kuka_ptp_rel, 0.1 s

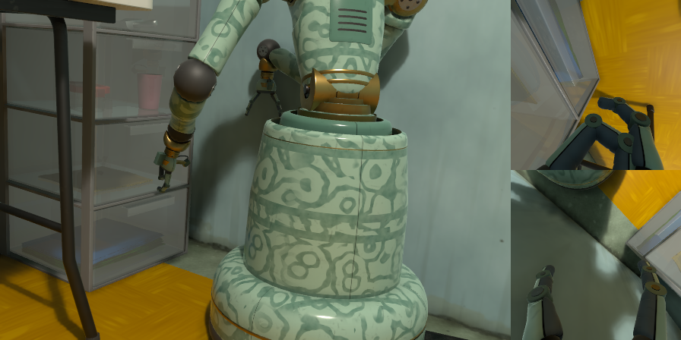R joints 45 -9 -42 90 11 -114 -43, 407 63 468, 0 0 -100, 0 100 0, 83, tips 0 -49 96, 0 49 97. L joints -4 29 -2 90 7 -57 40, 279 356 275, 16 30 -94, -86 -43 -28, 0, tips 0 7 88, 0 11 35. Torso joints 36. Camera -1074 412 627, 95 -22 -21, -21 -98 8

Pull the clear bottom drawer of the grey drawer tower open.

R: PTP_REL {A1 -0.03, A2 0.01, A3 -0.01, A4 -0.06, A5 0.00, A6 0.08, A7 -0.01}
L: PTP_REL {A1 2.29, A2 0.54, A3 -3.39, A4 -6.19, A5 -3.36, A6 5.55, A7 -6.19}
